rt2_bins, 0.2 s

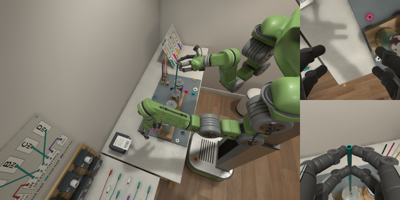R 455 -70 490, 86 -19 -47, -22 -98 -1, 3, tips 19 -10 147, 18 9 147, -18 7 146, -18 -5 146. L 529 268 242, 0 0 -100, -46 -89 0, 76, tips 18 46 146, 18 -46 147, -18 -46 146, -18 46 147. Base. Camera 359 565 1022, 27 -52 -81, -93 -35 -8

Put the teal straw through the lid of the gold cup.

0 123 128 126 128 128 128 255 128 128 128 127 128 128 128 128 128 128 128 128 128 128 128 128 128 128 100 128 128 128 128 128 128 128 128 128 128 128 128 128 128 128
